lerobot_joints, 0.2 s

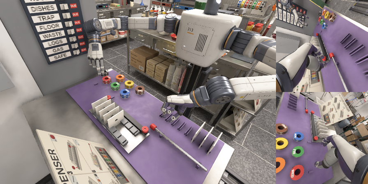R joints 81 58 -73 85 104 -68 -35, 603 -288 165, 0 0 -100, 53 85 0, 72, tips 15 3 124, 23 90 125, 7 90 126, -10 40 66, -21 39 60. L joints 97 56 -105 104 107 -35 -58, 574 163 122, 43 -4 -90, -3 100 -5, 5, tips 15 -32 124, 15 -61 126, 7 -44 74, -10 -40 66, -21 -39 59. Torso joints 717. Base. Camera 930 323 568, -55 -53 -65, -71 70 4
{"right_j1.pos": 80.7, "right_j2.pos": 57.9, "right_j3.pos": -72.6, "right_j4.pos": 84.7, "right_j5.pos": 104.3, "right_j6.pos": -67.6, "right_j7.pos": -34.7, "right_grip.pos": 75, "right_thumb_x.pos": 14.6, "right_thumb_y.pos": 3.2, "right_thumb_z.pos": 124.1, "right_index_x.pos": 23.4, "right_index_y.pos": 90.1, "right_index_z.pos": 125.4, "right_middle_x.pos": 6.6, "right_middle_y.pos": 89.9, "right_middle_z.pos": 125.7, "right_ring_x.pos": -10.1, "right_ring_y.pos": 40.2, "right_ring_z.pos": 65.9, "right_little_x.pos": -21.1, "right_little_y.pos": 38.7, "right_little_z.pos": 59.9, "left_j1.pos": 96.8, "left_j2.pos": 55.8, "left_j3.pos": -105.4, "left_j4.pos": 104.3, "left_j5.pos": 107.3, "left_j6.pos": -34.9, "left_j7.pos": -57.8, "left_grip.pos": 5, "left_thumb_x.pos": 14.7, "left_thumb_y.pos": -32.5, "left_thumb_z.pos": 124.1, "left_index_x.pos": 15.4, "left_index_y.pos": -61.0, "left_index_z.pos": 125.5, "left_middle_x.pos": 6.6, "left_middle_y.pos": -44.1, "left_middle_z.pos": 73.8, "left_ring_x.pos": -9.8, "left_ring_y.pos": -40.1, "left_ring_z.pos": 65.9, "left_little_x.pos": -21.1, "left_little_y.pos": -39.1, "left_little_z.pos": 59.5, "t1.pos": 717.4, "forward.pos": 0.0, "left.pos": 0.0, "turn_left.pos": 0.0}

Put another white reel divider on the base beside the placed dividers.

{"right_j1.pos": 80.3, "right_j2.pos": 58.0, "right_j3.pos": -72.7, "right_j4.pos": 84.8, "right_j5.pos": 104.1, "right_j6.pos": -67.3, "right_j7.pos": -34.8, "right_grip.pos": 74, "right_thumb_x.pos": 14.7, "right_thumb_y.pos": 3.3, "right_thumb_z.pos": 124.1, "right_index_x.pos": 23.4, "right_index_y.pos": 90.3, "right_index_z.pos": 125.4, "right_middle_x.pos": 6.6, "right_middle_y.pos": 90.1, "right_middle_z.pos": 125.7, "right_ring_x.pos": -10.2, "right_ring_y.pos": 40.6, "right_ring_z.pos": 64.9, "right_little_x.pos": -20.9, "right_little_y.pos": 38.6, "right_little_z.pos": 60.0, "left_j1.pos": 96.4, "left_j2.pos": 65.5, "left_j3.pos": -104.8, "left_j4.pos": 110.2, "left_j5.pos": 108.4, "left_j6.pos": -38.6, "left_j7.pos": -63.5, "left_grip.pos": 5, "left_thumb_x.pos": 14.6, "left_thumb_y.pos": -31.9, "left_thumb_z.pos": 124.2, "left_index_x.pos": 15.4, "left_index_y.pos": -61.3, "left_index_z.pos": 125.8, "left_middle_x.pos": 6.6, "left_middle_y.pos": -44.1, "left_middle_z.pos": 74.0, "left_ring_x.pos": -9.9, "left_ring_y.pos": -40.1, "left_ring_z.pos": 66.0, "left_little_x.pos": -21.6, "left_little_y.pos": -38.8, "left_little_z.pos": 59.2, "t1.pos": 721.2, "forward.pos": 0.0, "left.pos": 0.1, "turn_left.pos": 0.0}
